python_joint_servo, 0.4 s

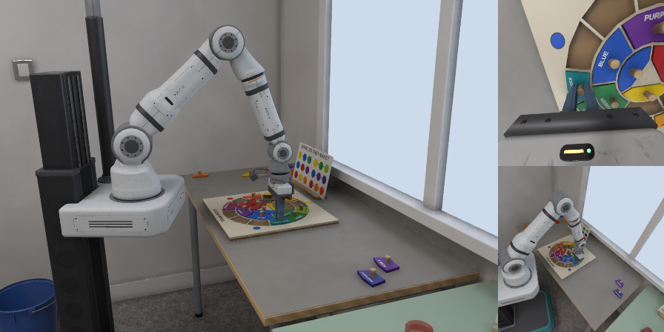R joints -15 41 119 -1 21 -2, 495 115 34, -1 -1 -100, -30 95 0, 13. Torso joints 483. Base. Camera 482 -1238 575, -6 96 -26, 100 6 -2
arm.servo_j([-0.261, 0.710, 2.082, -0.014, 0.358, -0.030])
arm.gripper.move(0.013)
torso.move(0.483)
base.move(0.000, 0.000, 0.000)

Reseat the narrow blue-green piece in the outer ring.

arm.servo_j([-0.262, 0.717, 2.081, -0.016, 0.351, -0.027])
arm.gripper.move(0.000)
